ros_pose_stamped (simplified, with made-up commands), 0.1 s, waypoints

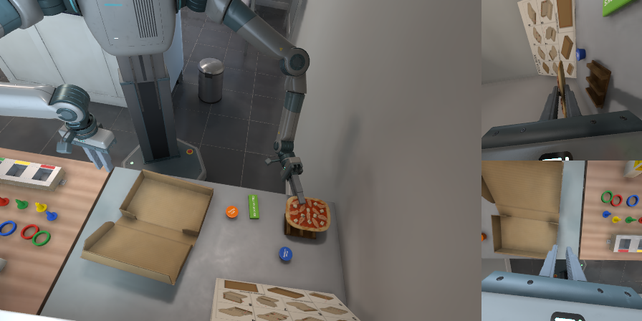R 512 -179 1052, 0 0 -100, -56 -83 0, 22. L 761 460 920, 98 -16 -9, -9 1 -100, 15. Base. Camera 1060 -5 1757, -52 29 -80, 34 93 12
right_pose: {position: {x: 0.5118, y: -0.1790, z: 1.0525}, orientation: {x: 0.957, y: -0.291, z: 0.001, w: 0.001}}
right_gripper: {position: 0.0220}
left_pose: {position: {x: 0.7613, y: 0.4599, z: 0.9203}, orientation: {x: -0.479, y: 0.562, z: -0.513, w: 0.436}}
left_gripper: {position: 0.0155}
base: {forward: 0.0000, left: 0.0000, turn_left: 0.000}

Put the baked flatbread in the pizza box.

right_pose: {position: {x: 0.5120, y: -0.1791, z: 1.0523}, orientation: {x: 0.957, y: -0.291, z: 0.000, w: 0.001}}
left_pose: {position: {x: 0.7613, y: 0.4598, z: 0.9208}, orientation: {x: -0.479, y: 0.564, z: -0.514, w: 0.435}}
left_gripper: {position: 0.0126}
base: {forward: 0.0004, left: -0.0001, turn_left: -0.001}
